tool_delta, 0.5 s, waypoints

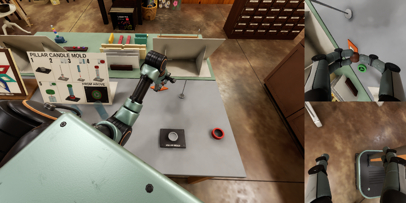R 180 923 -374, -45 78 -43, -84 -22 50, 126, tips 0 -75 146, 12 74 147, -12 74 147. L 57 570 517, 18 93 33, -54 37 -76, 12, tips 0 16 129, 12 -12 131, -12 -14 131. Base. Head 32 55. Camera 1553, 0 82 57, 100 0 0

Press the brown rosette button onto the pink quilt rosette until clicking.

R499501500500500500500i500500500m500500500 L397559427504485485488t500491496i500507497m500508496 B500500500
